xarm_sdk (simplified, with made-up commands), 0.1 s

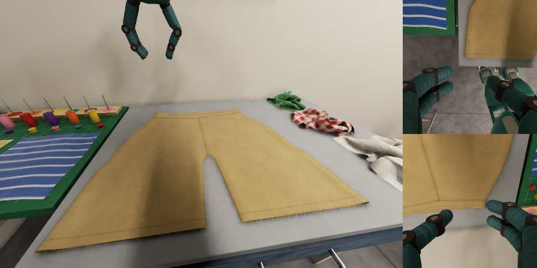R 589 -107 1023, 20 0 -98, 34 94 7, 44, tips 0 -31 146, 12 30 146, -12 30 147. L 395 144 1029, 0 0 -100, -34 -94 0, 44, tips 0 31 146, 12 -30 147, -12 -30 147. Base. Head -26 35. Camera 190 -39 1050, 73 -35 -58, -43 -90 0
right.set_servo_cartesian([589.4, -107.0, 1023.4, 175.8, 10.7, 159.4])
right.set_gripper_position(297)
right.move_thumb(0.0, -31.2, 145.7)
right.move_index(11.5, 29.8, 146.4)
right.move_middle(-11.5, 30.1, 146.8)
left.set_servo_cartesian([395.3, 144.0, 1028.8, 179.9, 0.2, -19.6])
left.set_gripper_position(296)
left.move_thumb(0.0, 31.4, 145.7)
left.move_index(11.5, -29.6, 146.8)
left.move_middle(-11.5, -29.6, 146.8)
base.move(0.0, 0.0, 0.0)
head.move(-25.8, 35.5)

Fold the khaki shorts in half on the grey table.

right.set_servo_cartesian([587.1, -106.4, 1024.8, 175.8, 10.9, 159.4])
right.set_gripper_position(298)
right.move_thumb(0.0, -31.0, 145.7)
right.move_index(11.5, 29.9, 146.4)
right.move_middle(-11.5, 30.2, 146.8)
left.set_servo_cartesian([393.0, 144.5, 1029.5, 180.0, 0.1, -19.6])
left.set_gripper_position(298)
left.move_thumb(0.0, 31.3, 145.8)
left.move_index(11.5, -30.0, 146.9)
left.move_middle(-11.5, -30.0, 146.9)
base.move(15.3, -0.9, 0.8)
head.move(-25.8, 35.4)
